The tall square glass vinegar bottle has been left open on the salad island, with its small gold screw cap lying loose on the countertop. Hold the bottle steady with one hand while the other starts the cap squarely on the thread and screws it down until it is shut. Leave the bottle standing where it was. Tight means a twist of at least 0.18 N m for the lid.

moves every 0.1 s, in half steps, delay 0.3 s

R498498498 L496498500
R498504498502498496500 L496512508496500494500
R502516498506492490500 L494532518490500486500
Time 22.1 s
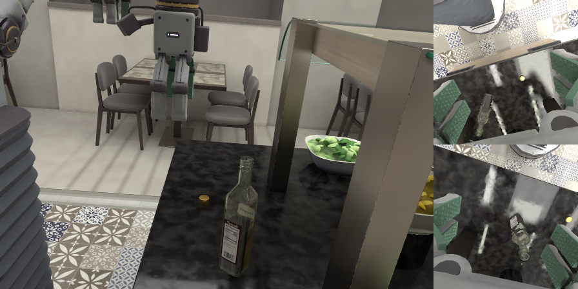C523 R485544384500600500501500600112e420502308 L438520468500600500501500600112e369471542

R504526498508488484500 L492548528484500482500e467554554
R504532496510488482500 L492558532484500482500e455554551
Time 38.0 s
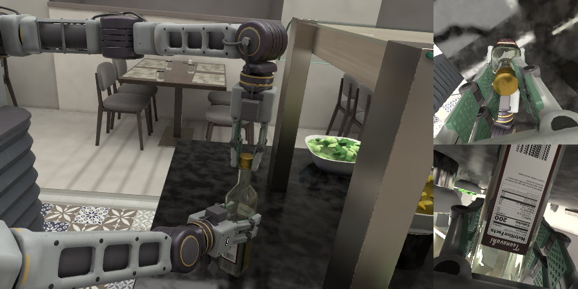C523 R522616410557526578419500559061e422554304 L521576410500600500594500466029e441528472

L496502504500582498500
L496502504498584498500
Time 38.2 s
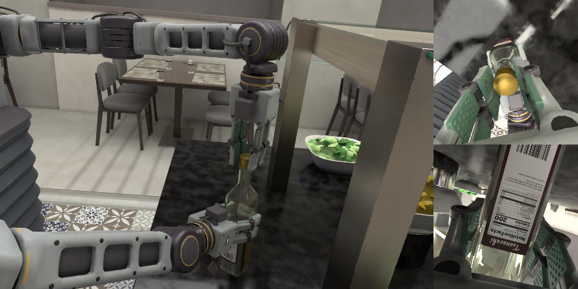C523 R522616410557526578419500559061e422554304 L521576410500600500579500439029e441528472

L496502504498584498500
L496502504500582498500
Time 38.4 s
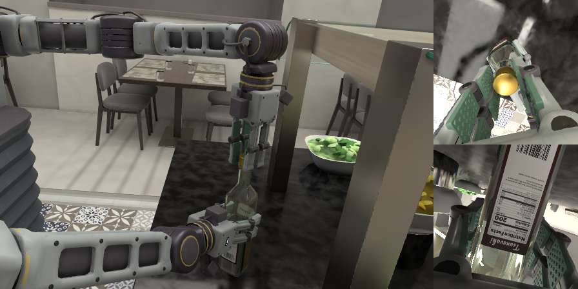C523 R522616410557526578419500559061e422554304 L521576410500600501557501418029e441528472

L496502502498582500500
L498502502498582500500
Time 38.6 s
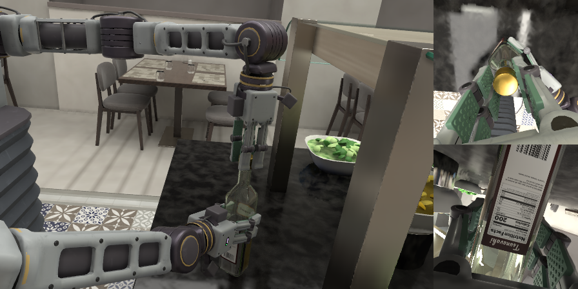C523 R522616410557526578419500559061e422554304 L521576410500600501529501404029e441528472

L496502504498584500500
L496502504498582500500
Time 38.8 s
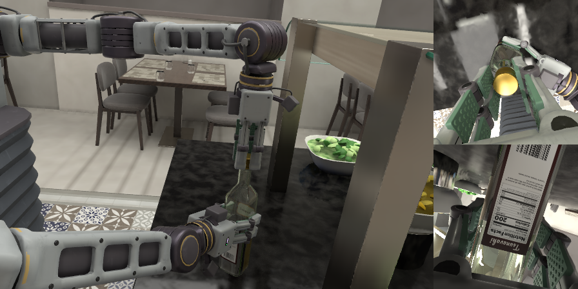C523 R522616410557526578419500559061e422554304 L521576410500600501498501400029e441528472

L496502504498582500500
L496502504498582500500
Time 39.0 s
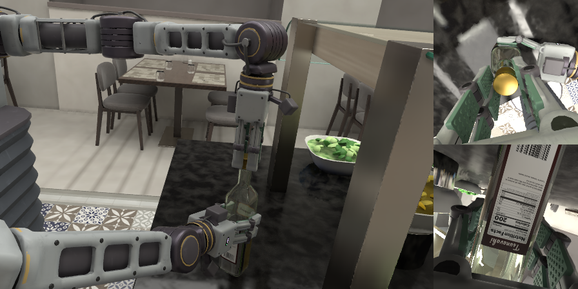C523 R522616410557526578419500559061e422554304 L521576410500600501467501406029e441528472

L496502504498584500500
L494502504498584500500
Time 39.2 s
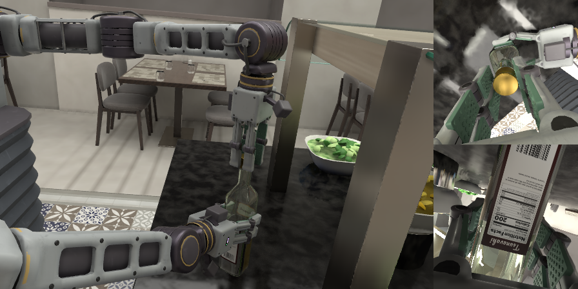C523 R522616410557526578419500559061e422554304 L521576410500600501439501420029e441528472

L494502504500582500500
L496502504500582500500
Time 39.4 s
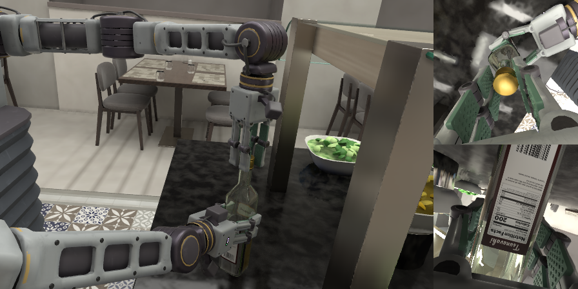C523 R522616410557526578419500559061e422554304 L521576410501600501418501443029e441528472

L496502504500582502500
L494502504500584500500
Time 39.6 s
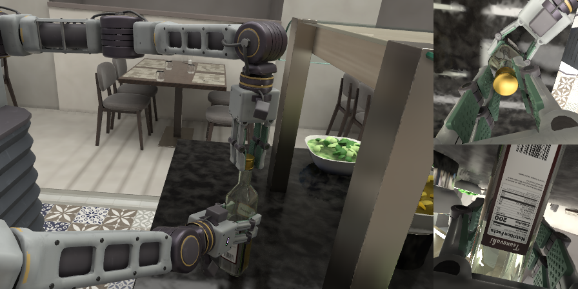C523 R522616410557526578419500559061e422554304 L521577410501600501404501471029e441528472

L494502504500584500500
L496502504500582502500
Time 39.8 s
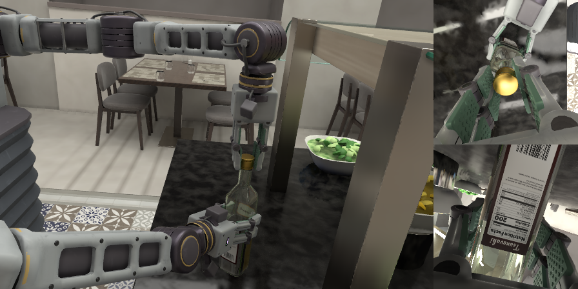C523 R522616410557526578420500559061e422554304 L521577410501600501400501501029e441528472

L496502504500582500500
L494502504500582500500
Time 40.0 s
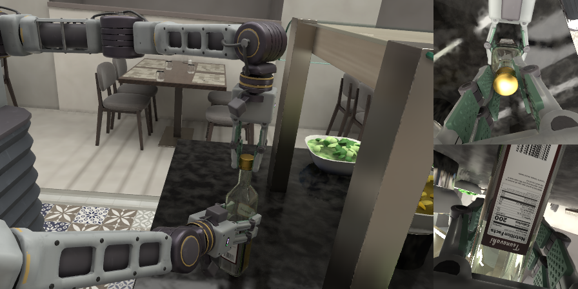C523 R522616410557526578419500559061e422554304 L521577410501600500405501533029e441528473

L494502504502582500500
L496502504502578500500
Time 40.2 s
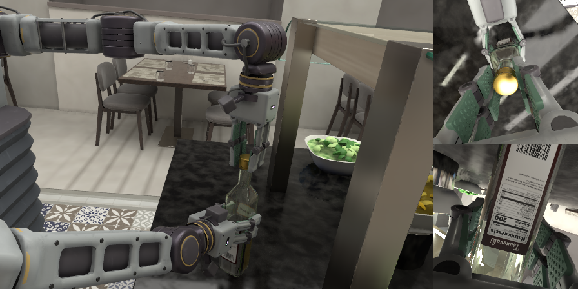C523 R522616410557526578420500559061e422554304 L521577410501600500420501560029e441528472

L496502504502566500500
L494502504502552500500
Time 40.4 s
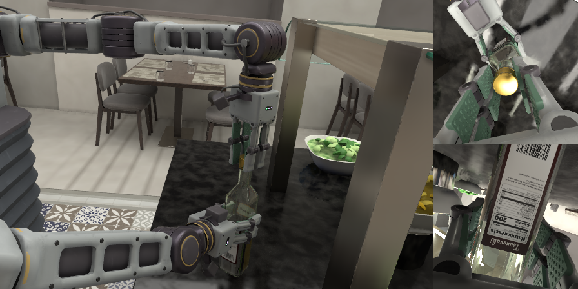C523 R522616410557526578419500559061e422554304 L521577410501600500442501582029e441528473

L494502504502538500500
L496502504502526500500
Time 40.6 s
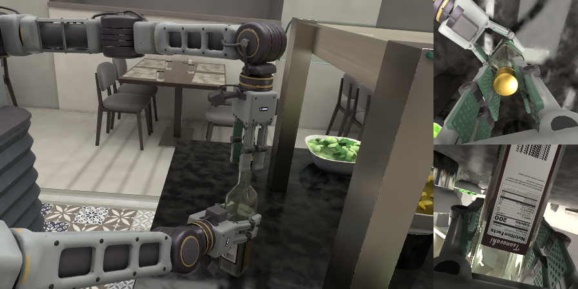C523 R522616410557526578420500559061e422554304 L521577410501600500469501595029e441528473

L496502504502514500500
hold
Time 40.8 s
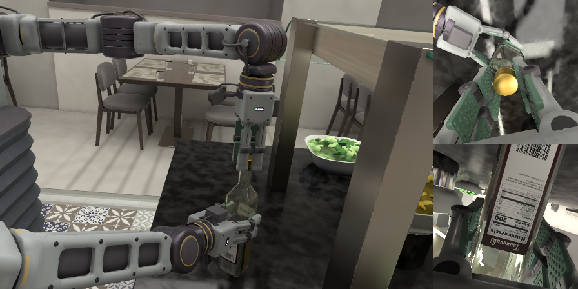C523 R522616410558526578420500560061e422555304 L521577410501600500487501599029e441528473

hold
L496498504500500500500
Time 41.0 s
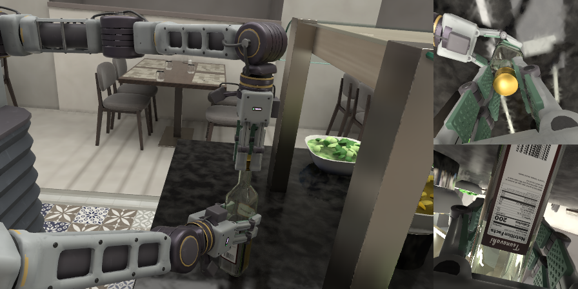C523 R522616410558526577420500560061e422555304 L521577410500600500497500600029e441528472

hold
hold
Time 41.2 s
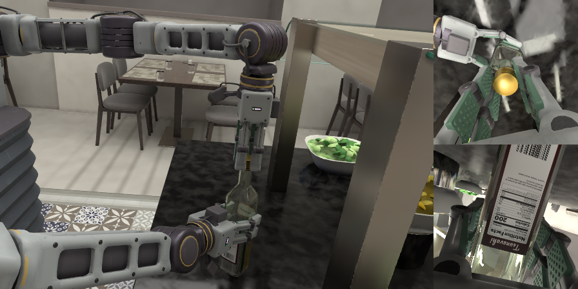C523 R522616410558526577420500560061e422555304 L521577410500600500498500600029e441528472

hold
L494496504500500500500
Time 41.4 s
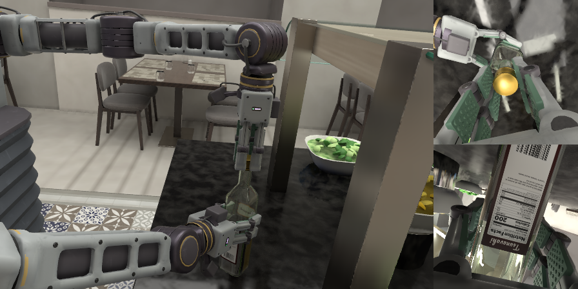C523 R522616410558526577420500560061e422555304 L521577410500600499498501600029e441528472

hold
hold
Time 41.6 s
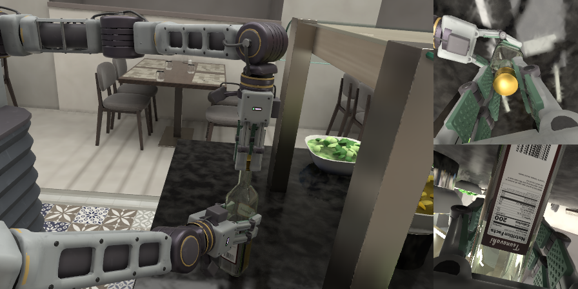C523 R522616410557526578420500560061e422554304 L521577410500600499498501600029e441528472

hold
L496496502500500500533
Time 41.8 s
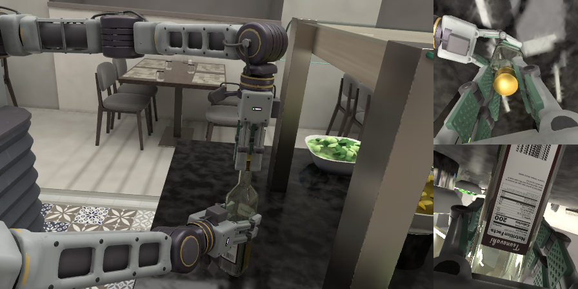C523 R522616410557526578420500560061e422554304 L521577410500600499498501600029e441528472

hold
hold
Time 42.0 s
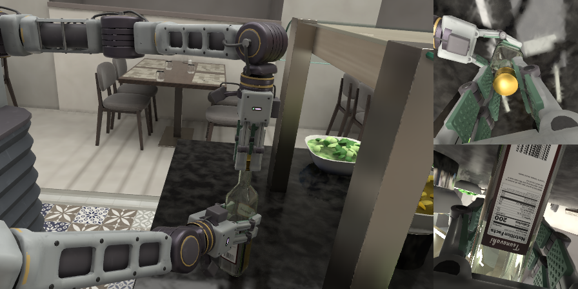C523 R522616410557526578420500559061e422554304 L521577410500600499497501600029e441528473

L494498504
hold
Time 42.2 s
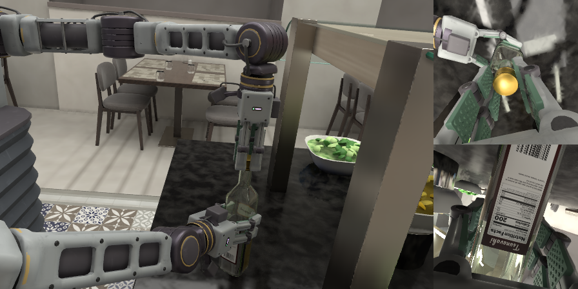C523 R522616409557526578419500559061e422554304 L521577410500600499497501600032e441528472

hold
R496496502500500500534 L494492504500502500503
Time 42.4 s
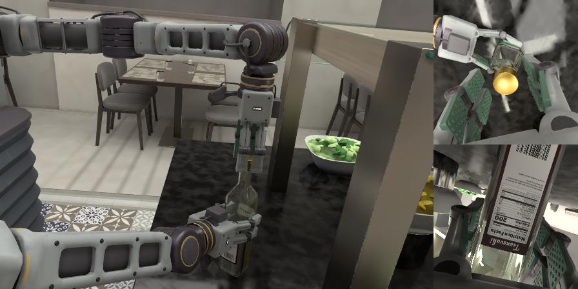C523 R522616410557526578419500559061e422554304 L521577410500600499497501600063e441528472

L492474506502504498500
R494496498500500498540 L490454512502504498505
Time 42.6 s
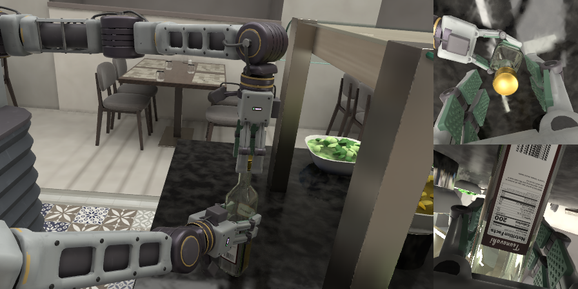C523 R522616410557526578419500559061e422554304 L521577410500600499497501600062e441528472

R480490480500500498535 L482436524
R466484460500500500520 L474428538500500500504
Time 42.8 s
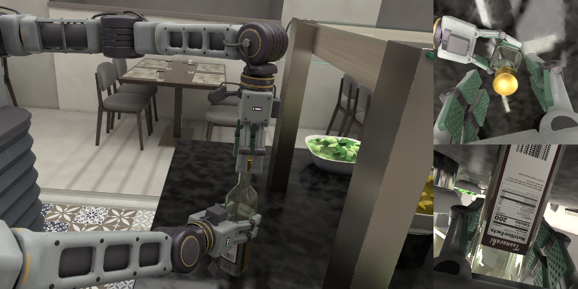C523 R522616410557526578419500559061e422554304 L521577410500600499498501600064e441528472

R451478443 L467434552
R443474431 L461446560500500500503
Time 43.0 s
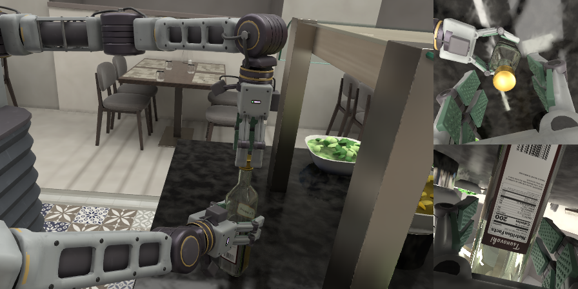C523 R522615409557525578419500559090e422554304 L520572411501600500499500600070e441525474

R441472427 L461462562
R445474433 L465474556
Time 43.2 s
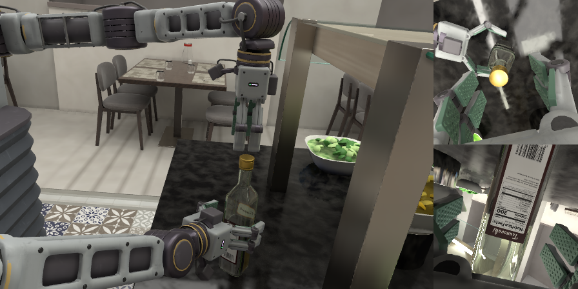C523 R519614405557525578419500559110e419553299 L518564414501600501499499600074e441522479

R459480448 L475484542
R474488470 L484490526
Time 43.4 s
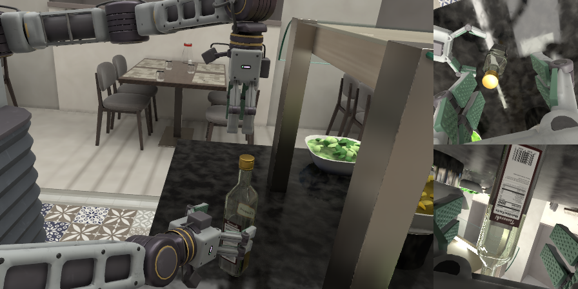C523 R512611396558526578420500560110e412550291 L514559421502600501500499600077e440520489

R488494488 L492496512
L496498506500500502500
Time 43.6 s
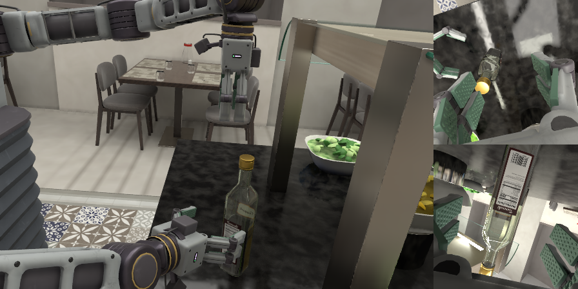C523 R506609388558526578420500560110e406546285 L510556427502600501499499600077e439520497

hold
hold
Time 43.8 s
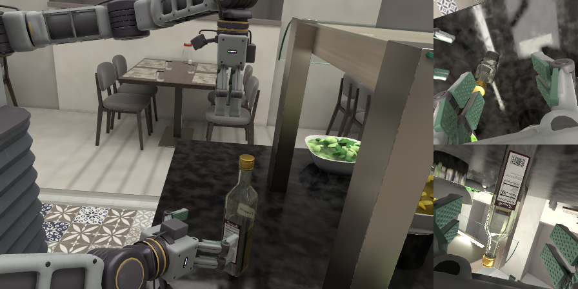C523 R503607385557525578420500559110e403544282 L509555430501600500499500600077e438519500

hold
hold
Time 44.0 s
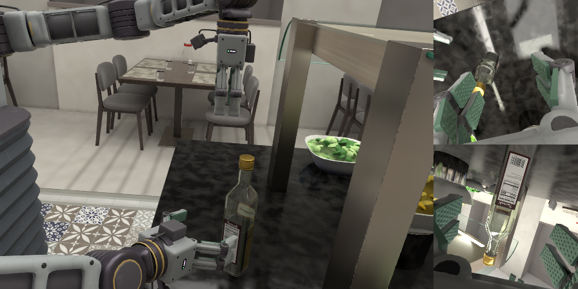C523 R503607384557525578419500559110e403544282 L509555430501600501499499600077e438520500

L500496502
R496498504
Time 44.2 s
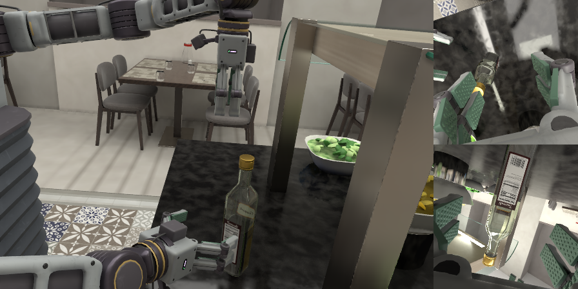C523 R503607384557525578419500559110e403544282 L509555430500600501500499600077e438520500

hold
hold
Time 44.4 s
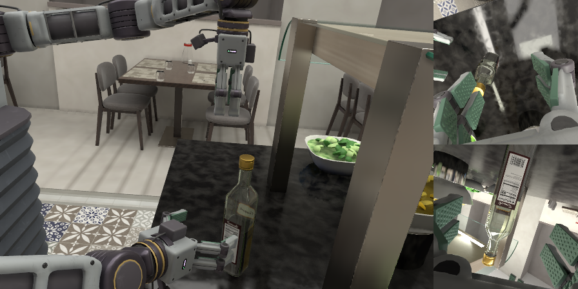C523 R503607384557525578419500559110e403544282 L508555430500600501500499600077e438520500

hold
hold
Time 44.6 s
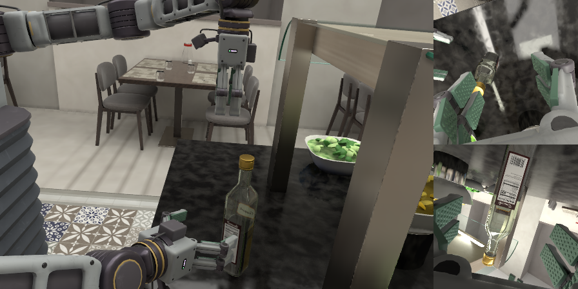C523 R503607384557525578419500559110e403544282 L509555430500600501499499600077e439519500

hold
hold
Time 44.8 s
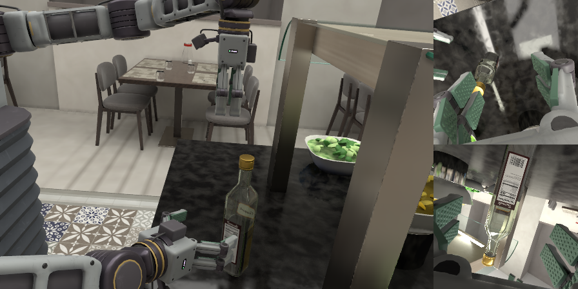C523 R503607384557525578419500559110e403544282 L509555430500600501500499600077e439519500

hold
R498496502
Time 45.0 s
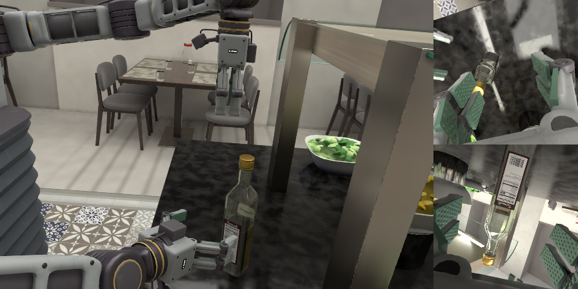C523 R503607384557525578419500559110e403544282 L509555430500600501499499600077e438519500

hold
hold
